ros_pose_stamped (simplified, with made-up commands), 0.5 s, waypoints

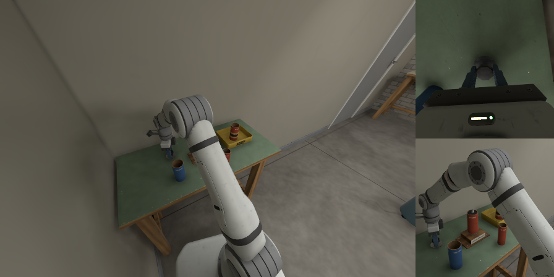R 627 221 24, 0 0 -100, 98 -18 0, 37. Base. Camera 7 131 624, 75 -17 -64, -22 -97 0
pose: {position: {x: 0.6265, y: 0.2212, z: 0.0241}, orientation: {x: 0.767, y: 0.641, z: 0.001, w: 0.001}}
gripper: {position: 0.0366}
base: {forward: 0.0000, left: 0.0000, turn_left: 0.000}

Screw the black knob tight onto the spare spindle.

pose: {position: {x: 0.6267, y: 0.2203, z: 0.0468}, orientation: {x: 0.702, y: 0.713, z: 0.003, w: 0.004}}
gripper: {position: 0.0267}
base: {forward: 0.0001, left: 0.0000, turn_left: 0.000}
